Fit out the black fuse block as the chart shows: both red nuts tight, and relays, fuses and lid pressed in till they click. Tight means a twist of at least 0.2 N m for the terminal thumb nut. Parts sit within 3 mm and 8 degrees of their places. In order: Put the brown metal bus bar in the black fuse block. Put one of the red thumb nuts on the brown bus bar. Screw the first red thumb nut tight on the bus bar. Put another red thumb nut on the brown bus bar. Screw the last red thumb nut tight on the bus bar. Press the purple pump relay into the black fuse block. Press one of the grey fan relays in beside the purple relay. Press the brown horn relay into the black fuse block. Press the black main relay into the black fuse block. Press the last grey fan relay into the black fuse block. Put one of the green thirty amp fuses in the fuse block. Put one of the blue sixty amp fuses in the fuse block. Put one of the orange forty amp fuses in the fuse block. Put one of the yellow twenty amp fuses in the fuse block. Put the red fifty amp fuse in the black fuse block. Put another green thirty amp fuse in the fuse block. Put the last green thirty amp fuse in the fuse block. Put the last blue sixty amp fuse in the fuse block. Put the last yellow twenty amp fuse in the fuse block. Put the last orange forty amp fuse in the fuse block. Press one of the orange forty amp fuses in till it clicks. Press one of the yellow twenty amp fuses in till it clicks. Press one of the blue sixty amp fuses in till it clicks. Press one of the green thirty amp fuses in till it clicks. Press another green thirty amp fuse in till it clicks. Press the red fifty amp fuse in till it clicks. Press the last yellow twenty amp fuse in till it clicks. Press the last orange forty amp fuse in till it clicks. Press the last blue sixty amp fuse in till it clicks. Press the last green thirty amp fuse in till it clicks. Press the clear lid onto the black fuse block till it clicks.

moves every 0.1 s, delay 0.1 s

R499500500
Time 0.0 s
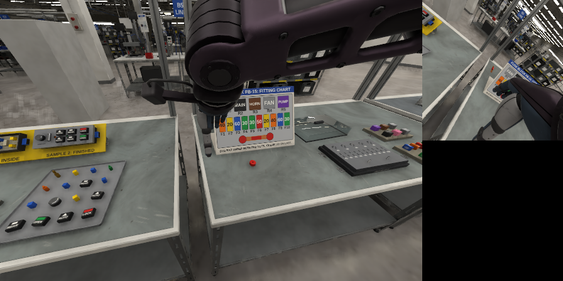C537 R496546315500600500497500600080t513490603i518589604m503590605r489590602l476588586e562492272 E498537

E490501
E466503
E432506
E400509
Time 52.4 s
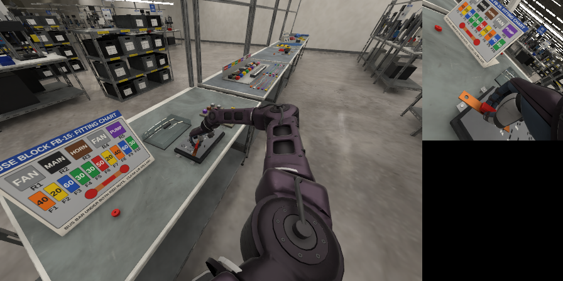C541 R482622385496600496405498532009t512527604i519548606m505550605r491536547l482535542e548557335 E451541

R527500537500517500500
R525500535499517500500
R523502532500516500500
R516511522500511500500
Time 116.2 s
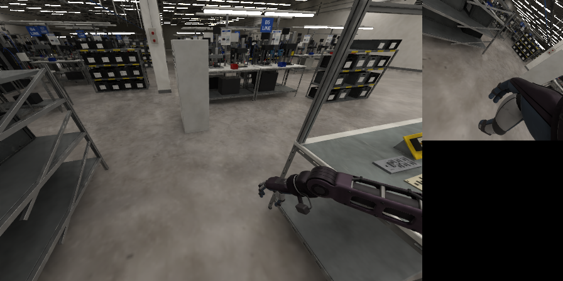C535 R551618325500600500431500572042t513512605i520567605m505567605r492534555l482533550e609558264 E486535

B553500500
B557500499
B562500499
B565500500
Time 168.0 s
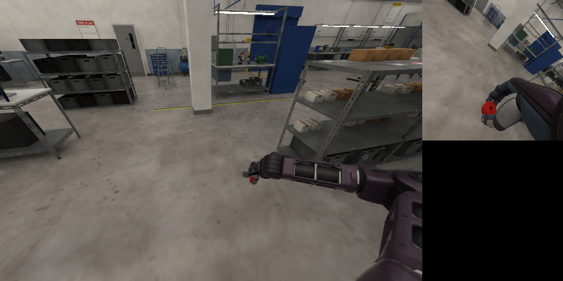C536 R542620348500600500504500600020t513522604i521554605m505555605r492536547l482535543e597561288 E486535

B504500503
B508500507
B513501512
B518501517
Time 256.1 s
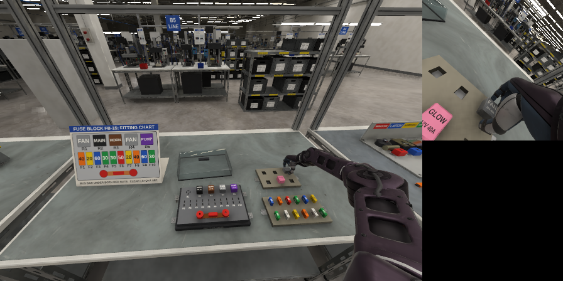C536 R599639380500600500495500600026t513512605i513566605m505536562r492534555l482532550e589569297 E486535

R498499499t500505500i500495500
R497499499
Rt500505500i500495500
Rt500505500i500496500
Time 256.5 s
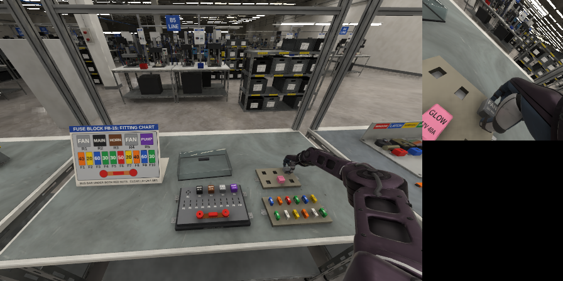C536 R598639380500600500495500600020t513517605i513562605m505536562r492534555l482532550e589569297 E486535

Rt500505500i500496500
Rt500505500i500496500
Rt500505500i500496500
R499497498t500502500i500499500
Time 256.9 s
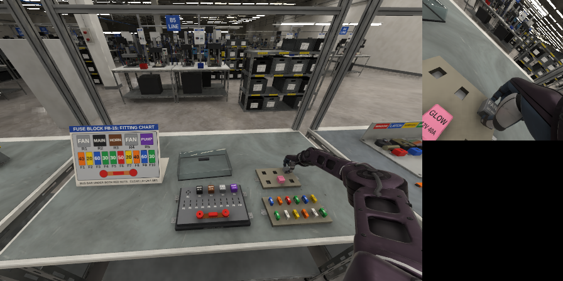C536 R598639380500600500495500600014t513521605i513559605m505536562r492534555l482532550e589569297 E486535

R499487498t501517495i502484496m500500499r500500499l500501499
R496476498t504532486i505469486m500500497r500500497l500500498
R487465496t505540478i507461478
R476462492m500500497l501500498
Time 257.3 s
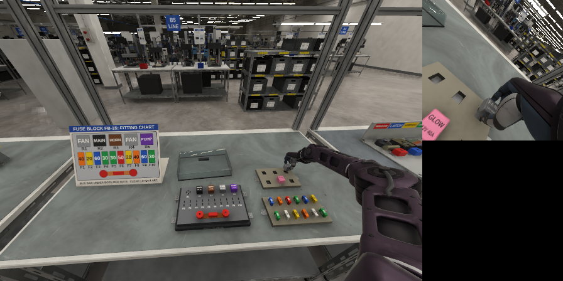C536 R596631380500600500495500600011t513524604i513558605m505536560r492534553l482533548e592563294 E486535

R461473488t505539478i508460477m500500497r499500498l501501498
R449489485r499500498
R445497484t505537479i508459476m500500497r500500498l500500498
R444499484e498492502
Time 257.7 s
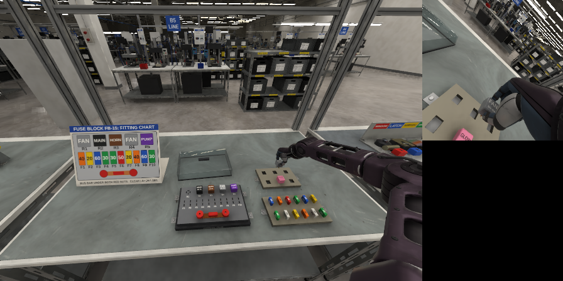C535 R577624375500600500495500600009t513526604i512559605m505536557r491534551l483533546e596557290 E486535

R443499485i508458476m500500497r500500498l500500498e494494507
R443500484e491496511
R444500484e489499513
R445499485m500501499r500501498l500501499e486497515
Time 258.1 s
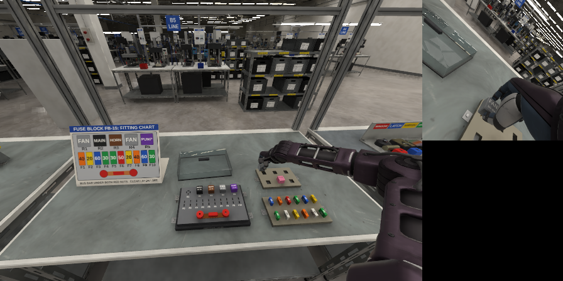C536 R553624368500600500495500600009t513526604i513559605m505536554r492534549l482533544e593555295 E486535

R445500484
R444499484
R444500484
R444499485
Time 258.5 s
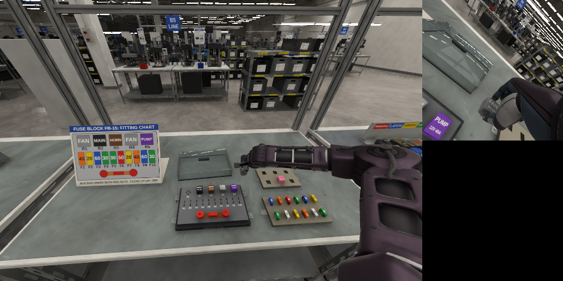C536 R529624362500600500495500600010t513526604i513559605m505537553r492535548l482534544e583555303 E486535

R445499485e469499522
R445500484e465498522
R445500484e461501521
R444499484e459502519
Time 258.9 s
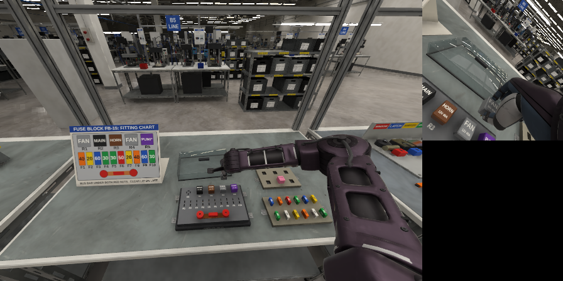C536 R506624355500600499495501600010t513526604i513559605m505537553r492535548l482534544e568555313 E486535

R444499484e455502517
R444499484e452502515
R446501484
R448505485
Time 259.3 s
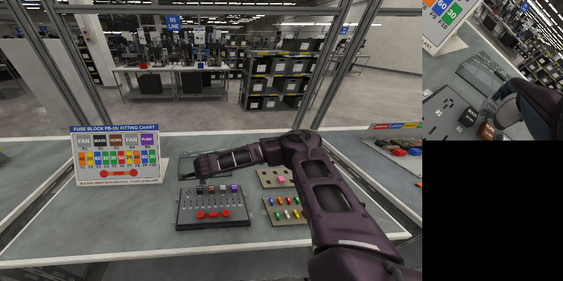C536 R483625349500600499495501600010t513526604i513559605m505537553r492535548l482534544e548557319 E486535

R464516489
R481523494
R494517497e481487501
Re486479502
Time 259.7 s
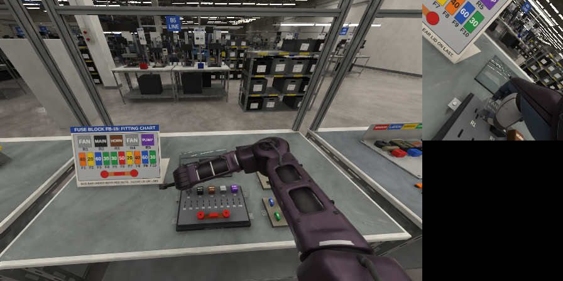C536 R472633346500600499495501600010t513526604i513559605m505537553r492535548l482534544e535560320 E486535

hold
hold
hold
hold
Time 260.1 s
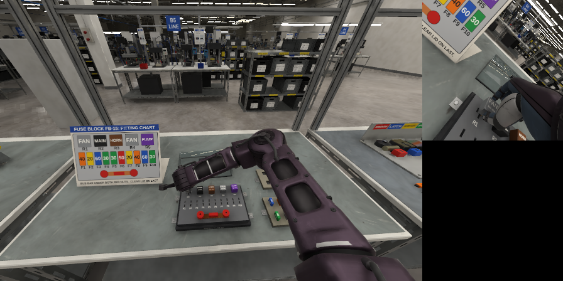C536 R472632346500600499495501600010t513526604i513559605m505537553r492535548l482534544e535557320 E486535

R500500499
R500500499t504536480m500500499r500501499l500501499
hold
hold
R499501497502499501500
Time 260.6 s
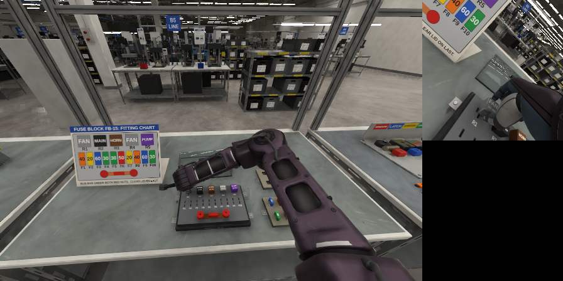C536 R473632346500600499495501600010t512526604i513559605m505537552r492536547l482535543e535557320 E486535

R498502496503499501500
hold
R499500498
R499504498
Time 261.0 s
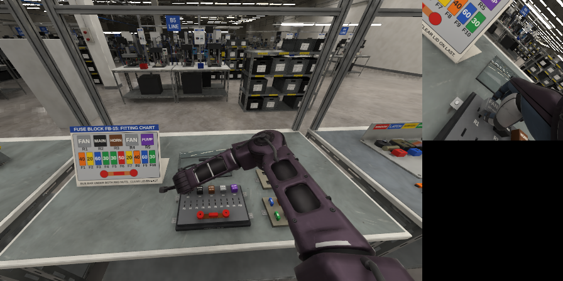C536 R472633346499600502494498600010t511526604i513559605m505537552r492536547l482535543e535558320 E486535

R499508498
R499506499
hold
R500502499
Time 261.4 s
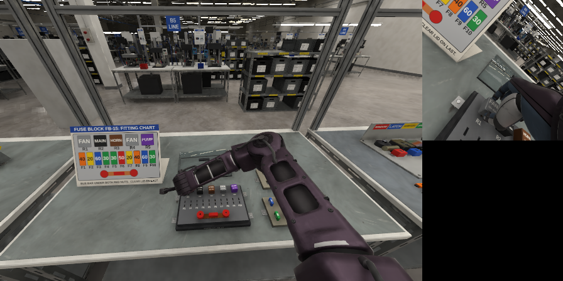C535 R472634346499600502494498600010t511526604i513560605m505537552r492536547l482535543e534559321 E486535

Rt507535480i508458475
R500503499
R500506499
R500509499
